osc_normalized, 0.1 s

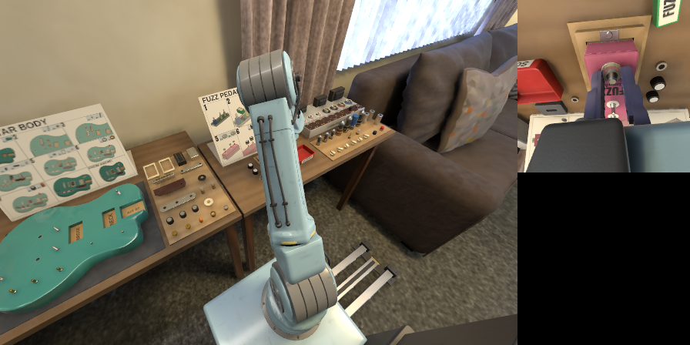R 450 -265 869, -1 1 -100, -14 99 1, 18. Camera 7 142 1446, 58 -37 -73, -54 -84 0

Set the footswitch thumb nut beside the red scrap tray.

[0.007, 0.003, -0.001, -0.001, 0.000, 0.178, 1.00]
